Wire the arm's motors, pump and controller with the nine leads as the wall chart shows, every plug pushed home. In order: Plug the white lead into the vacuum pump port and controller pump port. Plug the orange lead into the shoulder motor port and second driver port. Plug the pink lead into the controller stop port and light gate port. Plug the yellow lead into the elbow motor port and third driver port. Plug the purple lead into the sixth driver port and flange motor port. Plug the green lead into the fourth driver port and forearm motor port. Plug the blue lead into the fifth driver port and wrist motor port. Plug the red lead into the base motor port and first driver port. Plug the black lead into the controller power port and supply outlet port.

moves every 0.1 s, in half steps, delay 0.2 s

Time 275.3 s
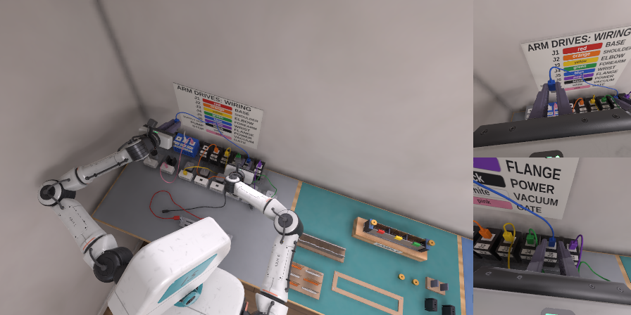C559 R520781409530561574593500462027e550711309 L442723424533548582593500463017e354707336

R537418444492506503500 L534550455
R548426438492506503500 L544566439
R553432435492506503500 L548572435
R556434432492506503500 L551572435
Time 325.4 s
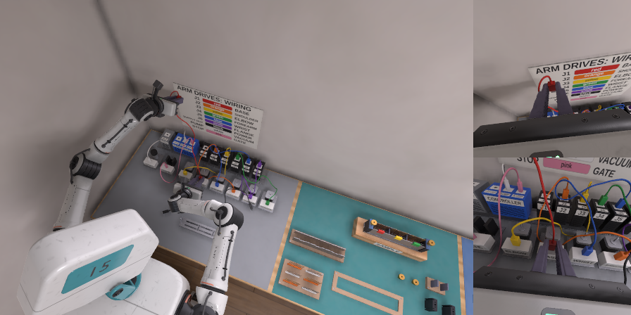C559 R462805398529560574593500464017e497721320 L444710446530560574593500463017e369710364

R500532500
R500536500
R501542499
R502504504499500501500
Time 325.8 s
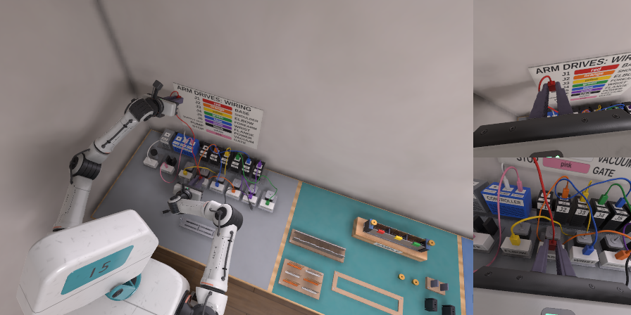C559 R462805398530559575593500463017e496722320 L444710446530560574593500463017e369709364

hold
hold
R500502503500500500500
hold
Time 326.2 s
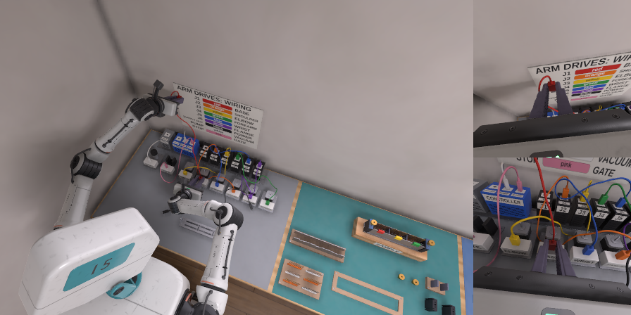C559 R462805398530559575593500463017e497722320 L444711447530560574593500463017e369710364

hold
hold
hold
hold
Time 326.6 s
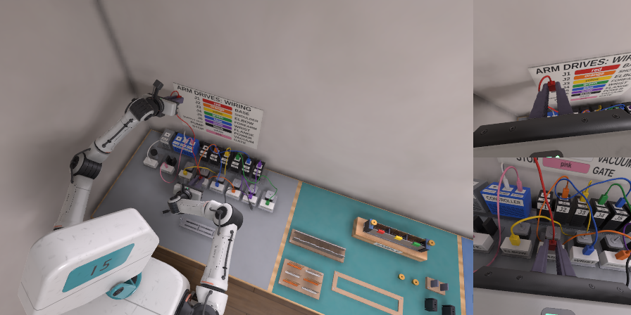C559 R462805398530559575593500463017e497722320 L444711447530560574593500463017e369709364

hold
hold
R500500500
hold
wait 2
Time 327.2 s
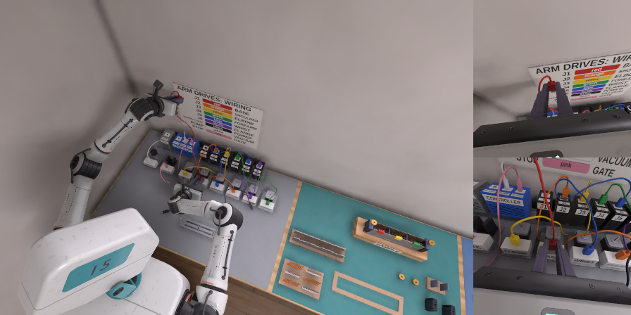C559 R462805398530559575593500463017e497722320 L444711447530560574593500463017e369709364

R500500500500500500510
hold
hold
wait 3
R500498500
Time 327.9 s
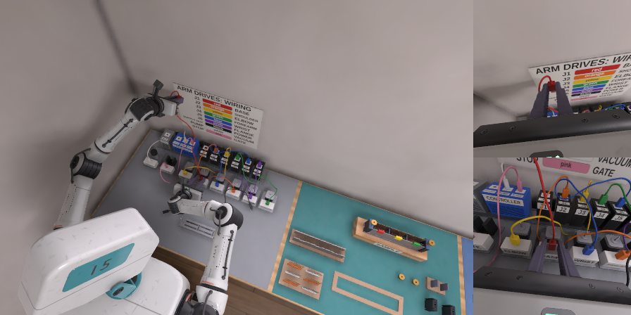C559 R462805398530559575593500463027e497722320 L444711447530560574593500463017e369709364

R495486490
R492466479
R493434463499500501500
R497406451496502502500e529426489 L500502497
R513390452496504502500e536416482 L504516487
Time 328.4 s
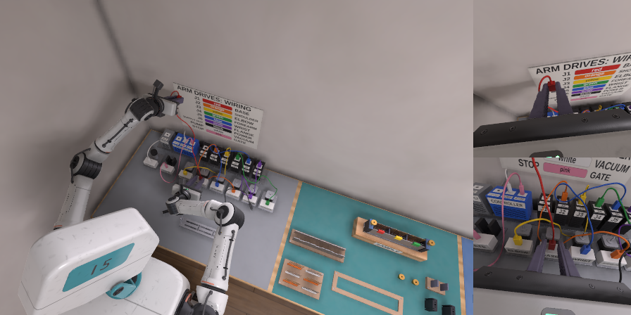C559 R461797394529559575593501463027e500716319 L444711447530560574593500463017e369709364

R530388457493504502500e550416470 L509538476
R548392461493504502500e561422459 L519566457
R561398462492506503500e568428449 L524588440
R571404457492508503500e572436439 L526598431
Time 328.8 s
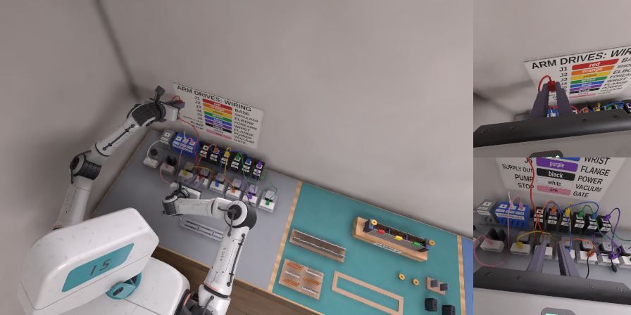C559 R466773384530563572592501461027e510698313 L446719441530560574593500463017e366715364

R577410454492506503500e573442429 L528600430
R581416453492506503500e573452420 L528602430
R584418453490508505500e570460415 L526602431
R585418451490508505500e566470411 L524606437
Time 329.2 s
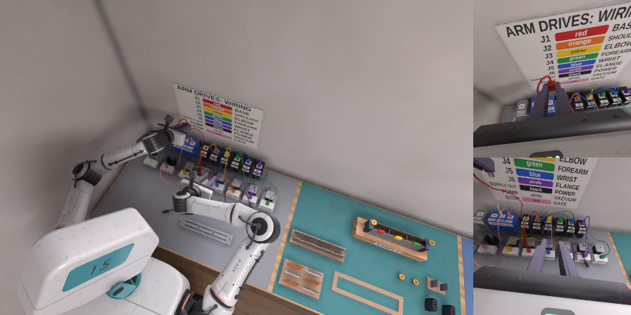C559 R485750373531568566590501457027e526686297 L453744424530560574593500463017e363728363

R586420450492506503500e557478408 L523608444
R588422448492506503500 L520614464
R585420448492506503500 L518614492
R586420450492506503500 L525588540
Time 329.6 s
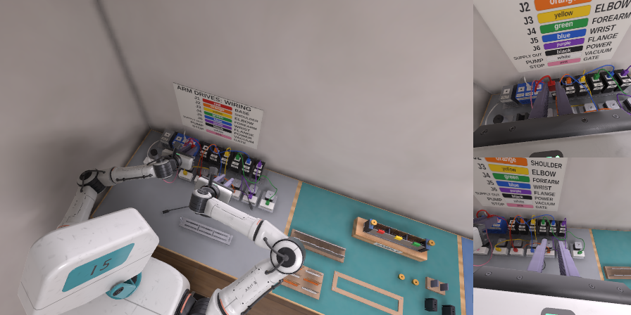C559 R501735363531572562588501453027e540681276 L457765414530560574593500463017e364741361

R585420451493506502500 L535556583
R581426453493506502500 L538532599
R572434458 L536520595
R553450470497502500500e507500460 L524518564
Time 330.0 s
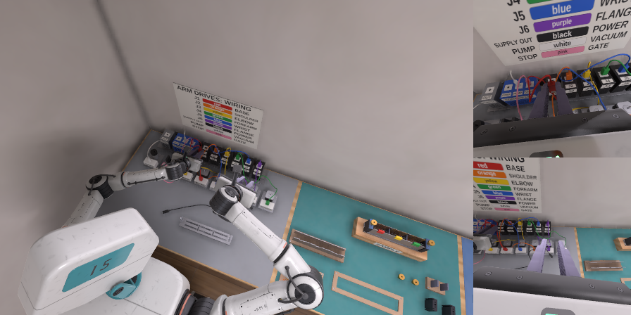C559 R519718352532576557587501450027e547683259 L464780428529561574593500463017e372744359

R532470481 L512520531
R514486491 L503512511
R504496498 L500504506500500500500
L499500501
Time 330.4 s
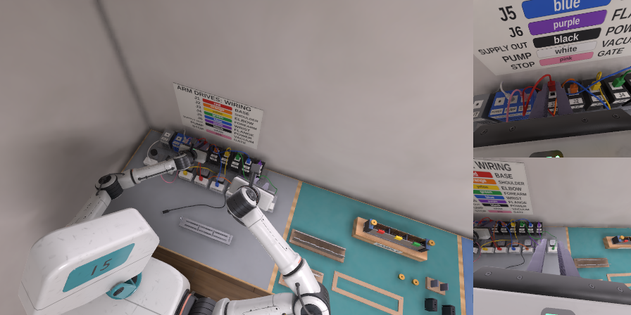C559 R527710347532577556586500450027e548683253 L468784437530560574593500463017e378744359

hold
hold
hold
L499504501
L496508502501500501500
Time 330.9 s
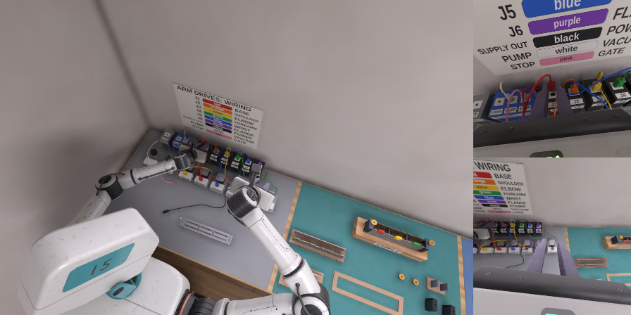C559 R527710347532577555586500449027e548683253 L468784438530560574593500463017e378744359

L496510502
L499512501
L500512500
L500512500
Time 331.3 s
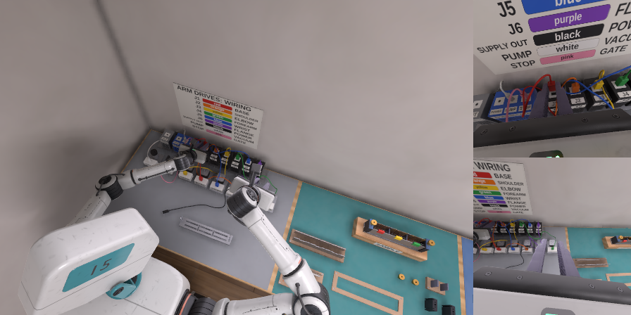C559 R527710347532577555586500449027e548683253 L467786438529560574593501463017e378745358

L500512500
L500512500
L500512500
L499512499
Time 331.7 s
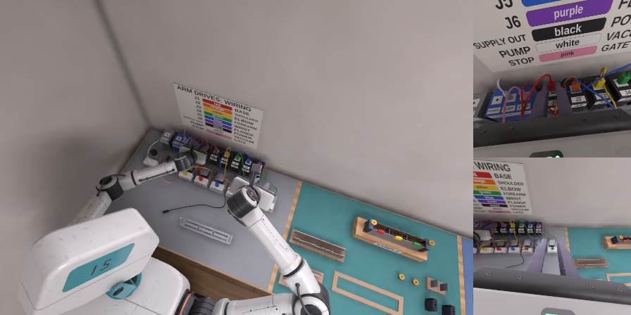C559 R527710347532577555586500449027e548683253 L467788438529560574593501463017e378746358

L499516501
L499520501500498500500
L499522501
L499520501
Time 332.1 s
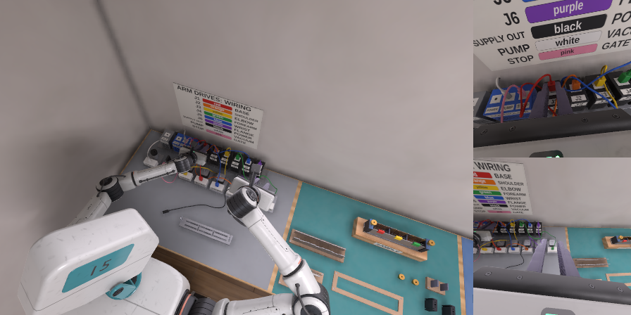C559 R527710347532577556586500449027e548683253 L467789438529559575593501463017e378747358

L499526501
L499530501
L499534501
L499538501
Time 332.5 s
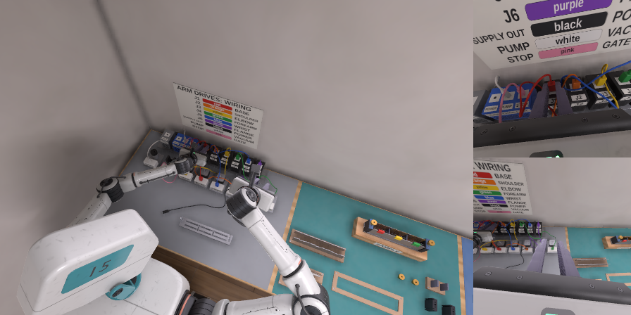C559 R527710346532577556586500449027e548683253 L467790438530558576593501463017e378748357

L499534501
L499538501
L499544501
L499548501
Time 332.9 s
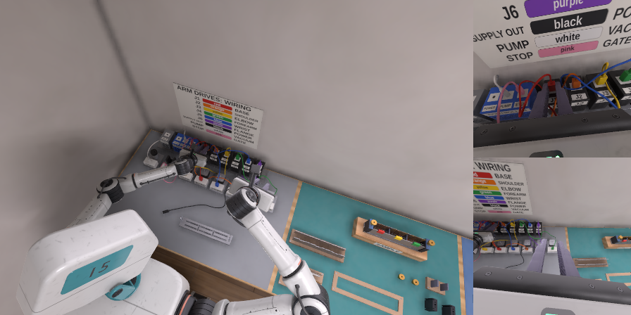C559 R527710346532576556586500449027e548683253 L467791438530557577593500464017e378748357

L499554501
L502506504499500501500
hold
hold
